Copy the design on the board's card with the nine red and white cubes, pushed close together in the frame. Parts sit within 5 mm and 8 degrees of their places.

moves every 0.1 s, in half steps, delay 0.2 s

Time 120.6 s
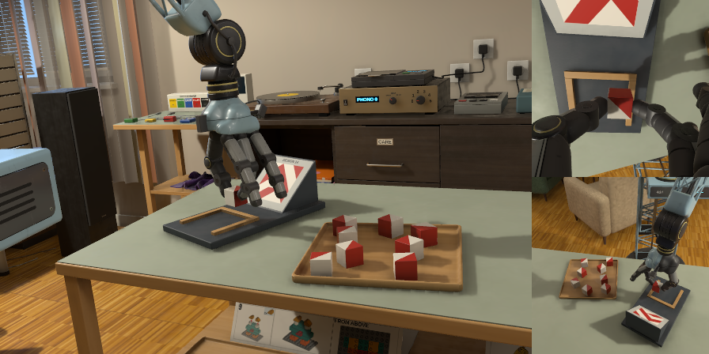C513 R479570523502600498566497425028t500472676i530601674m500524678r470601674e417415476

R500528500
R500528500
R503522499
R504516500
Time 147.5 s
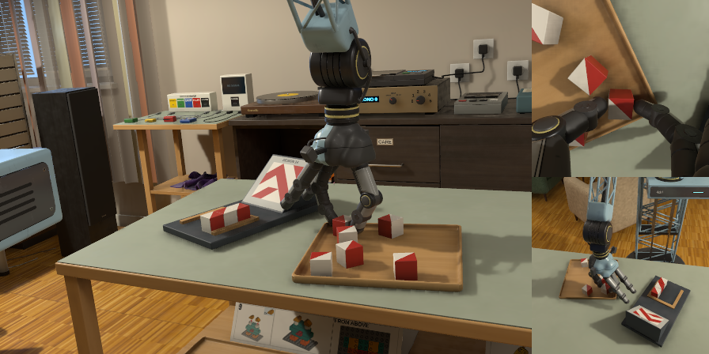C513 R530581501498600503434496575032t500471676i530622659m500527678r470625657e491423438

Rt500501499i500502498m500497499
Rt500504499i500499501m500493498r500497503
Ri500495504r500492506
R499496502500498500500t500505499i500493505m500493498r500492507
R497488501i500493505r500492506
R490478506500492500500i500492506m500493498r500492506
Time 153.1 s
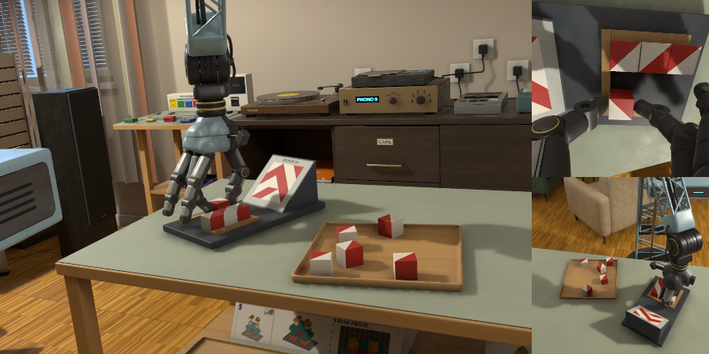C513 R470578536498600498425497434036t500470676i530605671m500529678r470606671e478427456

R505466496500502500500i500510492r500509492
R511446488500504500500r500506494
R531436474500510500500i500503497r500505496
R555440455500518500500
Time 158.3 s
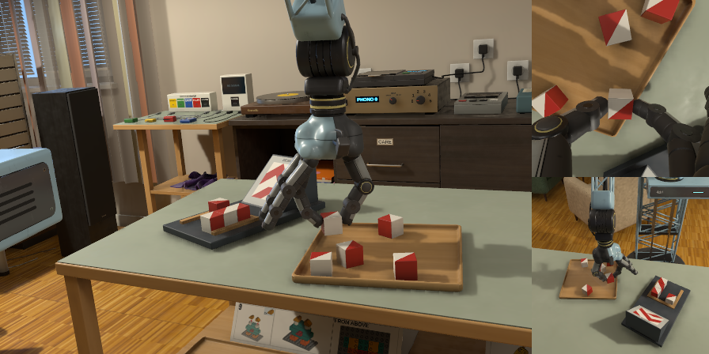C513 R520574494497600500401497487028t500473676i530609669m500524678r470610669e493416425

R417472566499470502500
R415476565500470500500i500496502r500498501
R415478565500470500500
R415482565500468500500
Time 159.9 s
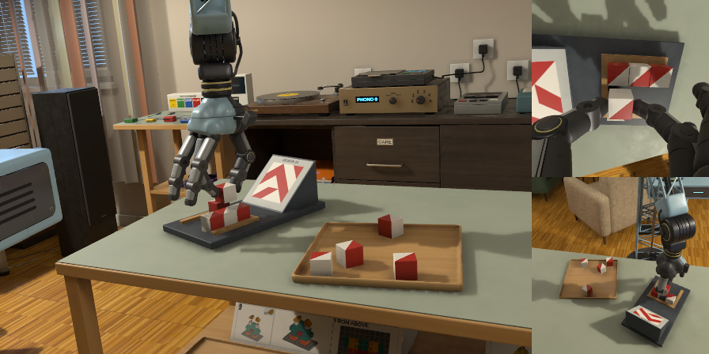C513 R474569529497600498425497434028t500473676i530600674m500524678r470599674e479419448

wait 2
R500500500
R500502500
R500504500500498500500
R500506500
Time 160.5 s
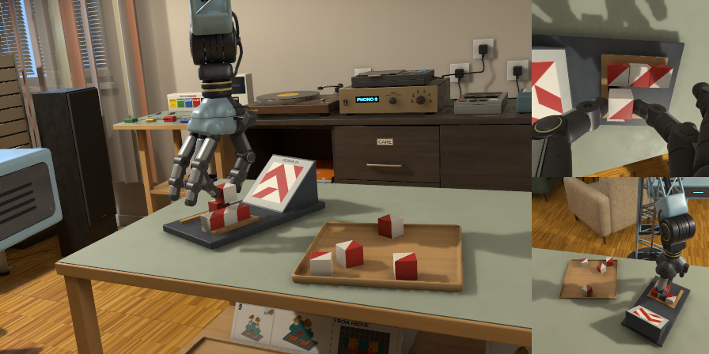C513 R474569529497600498425497434028t500473676i530600674m500524678r470599674e479419448

R500508500
R500512500
R500518500
R500524500
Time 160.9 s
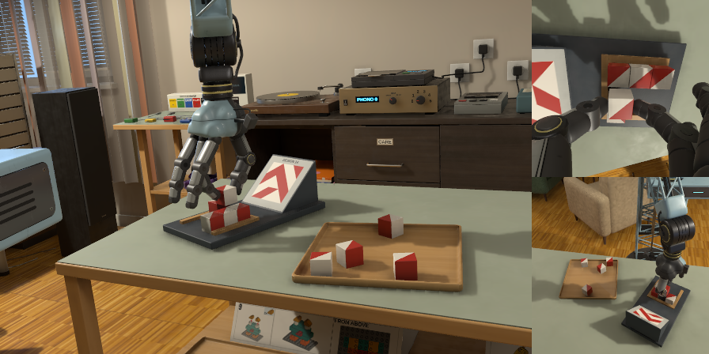C513 R474571529497600498425497434028t500473676i530600674m500524678r470599674e479420449

R500526500
R500524500
R502520501
R503516504
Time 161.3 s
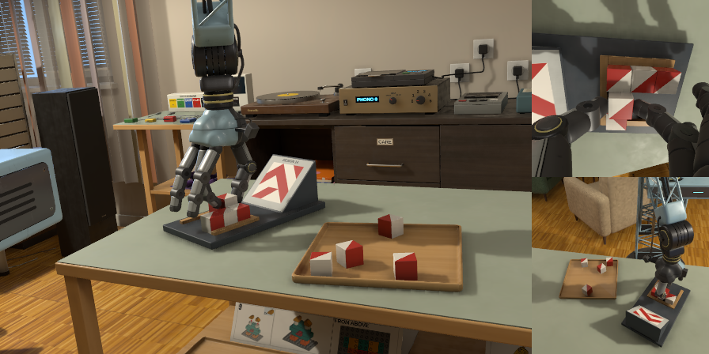C513 R474576529497600498425497434028t500473676i530600674m500524678r470599674e480423451

R503512504
R501508503
hold
hold
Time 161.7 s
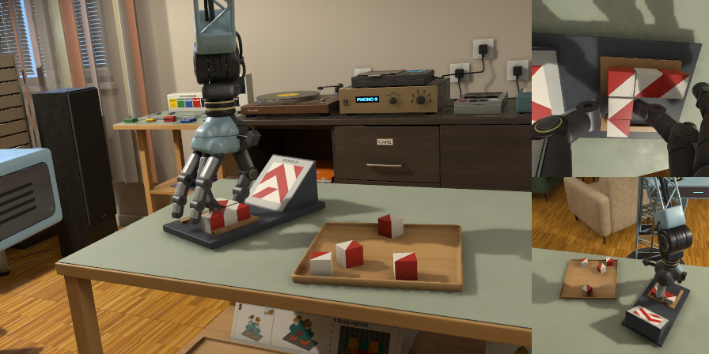C513 R475578530497600498425496434028t500473676i530600674m500524678r470599674e481425452

R500500500
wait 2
Rt500502499m500496499
Rt500501500m500499500
Rt500499500m500501500
Rt500499500
Rt500499500m500501500
Rt500498500m500501500
Rt500496500m500504500
hold
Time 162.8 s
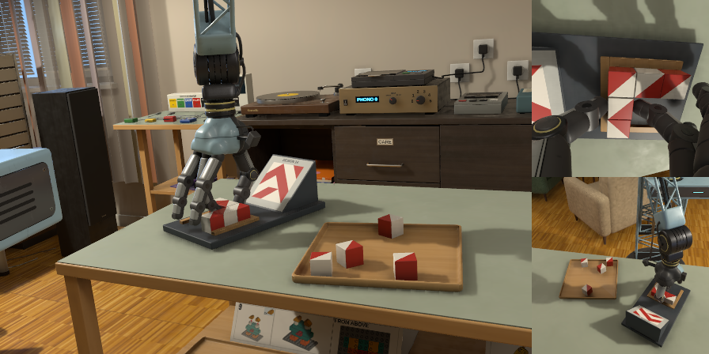C513 R475579530497600498425497434031t500471676i530600674m500526678r470599674e481425452

Ri500510494r500510494
Rt500499500i500516490r500518490
R500494500i500519488r500518489
R500484500i500515489r500514490
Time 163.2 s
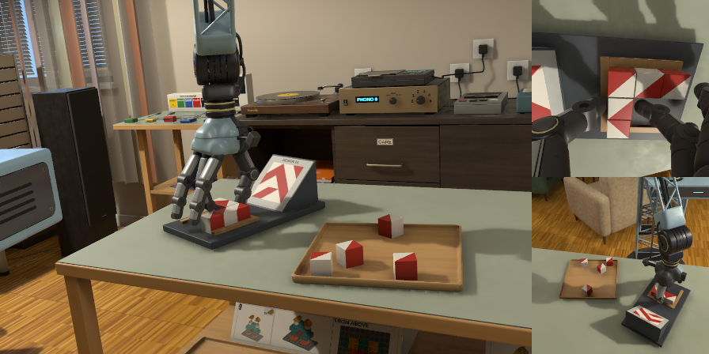C513 R475579530497600498425497434038t500468676i530608669m500530678r470608669e481425452

R502466497500502500500i500509493
R505450491i500504496r500505496
R516444472498510499500i500505496r500505496
R533450445498520499500r500505496
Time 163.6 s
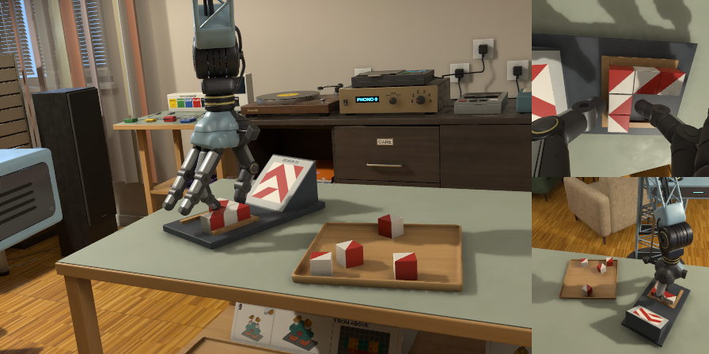C513 R475573529497600498424497435038t500468676i530621661m500530678r470618663e480421449

R547462421500528500500i500504496r500504496
R555474407500532500500i500501499r500503497
R556486401499534502500r500504497
R556494401499534502500
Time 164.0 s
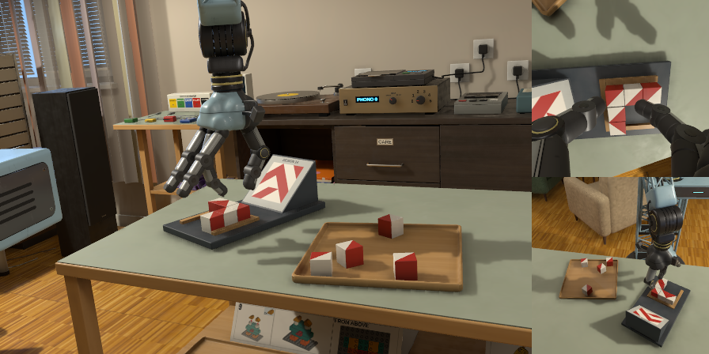C513 R483564515498600498414497448038t500468676i530624657m500530678r470621660e479411438

R559498400499534502500r500503497
R559500400498536499500
R558504402498536499500
R555508402500534500500
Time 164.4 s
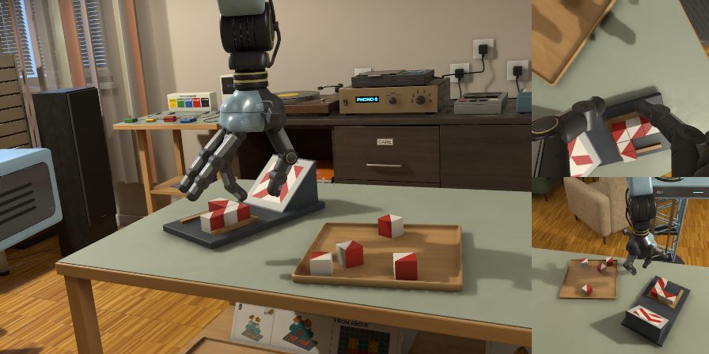C513 R495564495497600499404497471038t500468676i530624657m500530678r470625657e481405425

R558510402500534500500
R556512401499534502500
R553514406497534501500
R548518415498530499500
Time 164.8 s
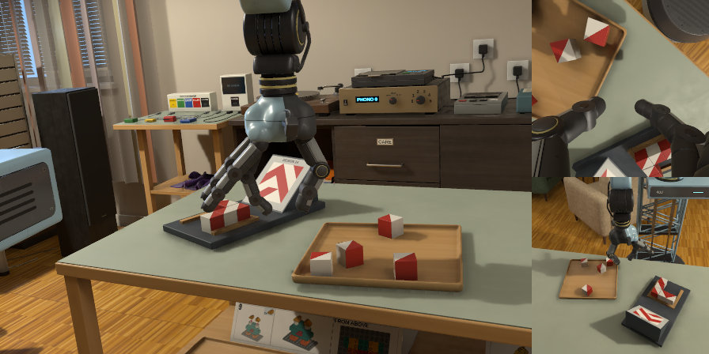C513 R506566476497600500400497494038t500468676i530624657m500530678r470625657e483401415

R541518431498524499500
R531520449500518500500
R520518465500512500500
R510512483
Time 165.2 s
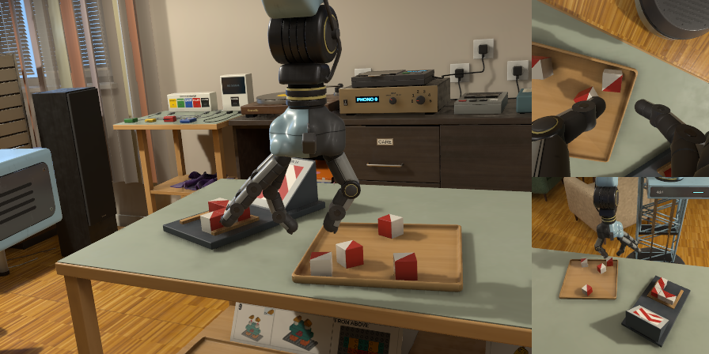C513 R514569461496600500401496512038t500468676i530624657m500530678r470625657e486402408

R503506495
hold
hold
hold
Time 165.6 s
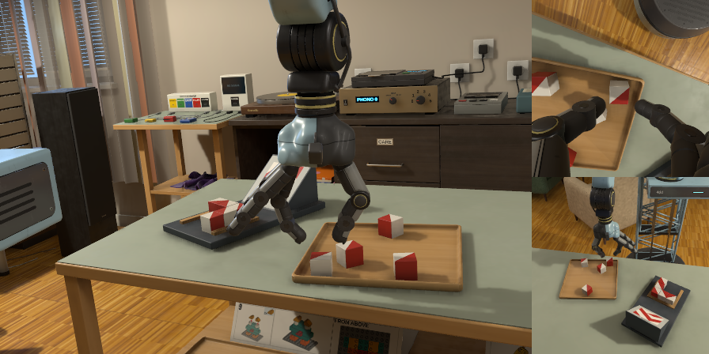C513 R516571459497600500401497515038t500468676i530624657m500530678r470625657e487403408

R499506502t500499500m500501500
R499516502t500498500m500502500
R500528500
R500532500
R500534500
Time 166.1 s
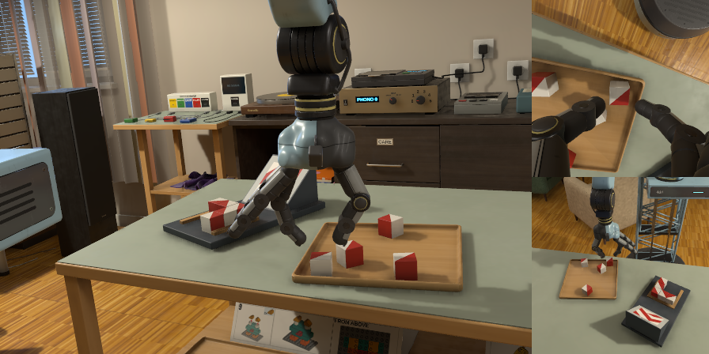C513 R516572459497600500401497515040t500467676i530624657m500530679r470625657e488403409

R500534500
R498526499
R500514500
hold
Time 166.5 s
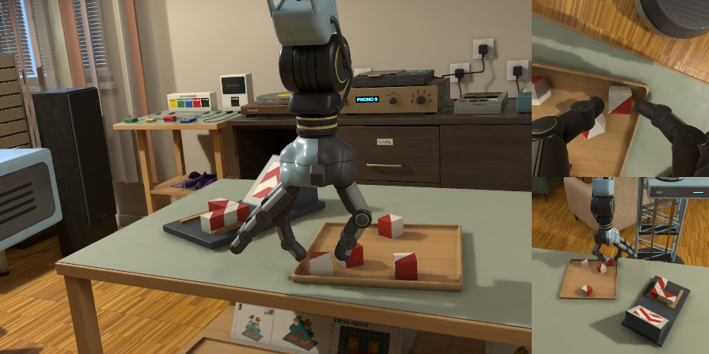C513 R516580459496600500401496515042t500466676i530624657m500532679r470625657e492409413

hold
hold
Rt500504500m500495500
Rt500506500m500494500
Rm500494500
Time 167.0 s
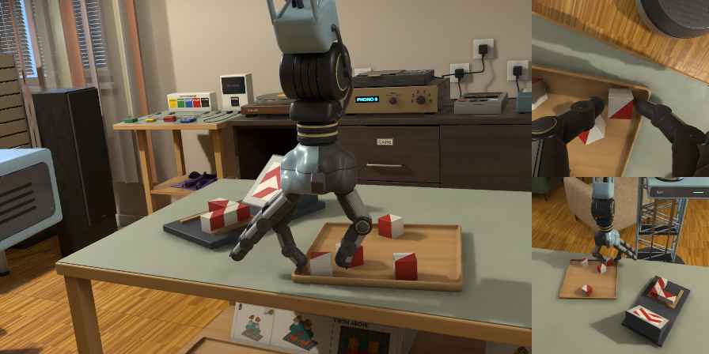C513 R516581459497600500401497515042t500466676i530624657m500532679r470625657e492409413

Rt500506500m500494500
Rt500506500m500494500
Rt500501499m500498499
Rt500503499i500498501m500494498r500498502
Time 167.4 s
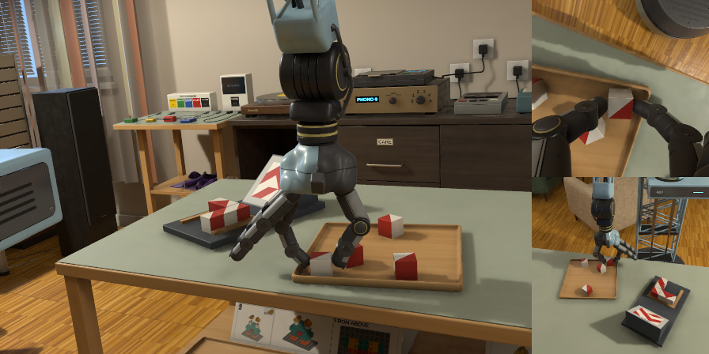C513 R516581459497600500401497515030t500472676i530624657m500525679r470625657e492409413

Rt500505498i500494505m500491497r500493506
R499496502i500493506
R499488502t500506498i500492506r500492506
R493474508500502500500i500492506r500492506
R486460517500506500500i500492506r500492506
